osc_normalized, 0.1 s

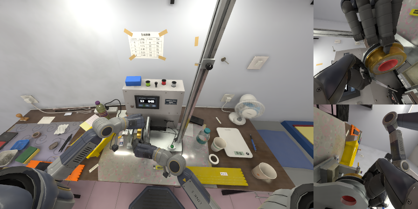R 362 116 955, 84 40 -37, -38 92 14, 0, tips 21 44 80, 17 48 124, 6 43 75, -10 40 66, -22 39 59. L 471 121 978, 69 0 -72, -5 100 -5, 11, tips 16 -29 124, 15 -64 125, 7 -45 63, -10 -42 56, -22 -42 51. Base. Head 3 46. Camera 112 5 1504, 70 3 -72, 5 -100 0

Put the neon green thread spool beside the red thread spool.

[0.017, -0.004, -0.012, 0.000, 0.000, 0.000, 1.00, 0.000, 0.000, 0.000, 0.000, 0.000, 0.000, 0.000, 0.000, 0.000, 0.000, 0.000, 0.000, 0.000, 0.000, 0.000, -0.003, -0.001, 0.001, 0.000, 0.000, 0.000, 1.00, 0.000, 0.000, 0.000, 0.000, 0.000, 0.000, 0.000, 0.000, 0.000, 0.000, 0.000, 0.000, 0.000, 0.000, 0.000, 0.000, 0.000, 0.000, 0.000, 0.000]
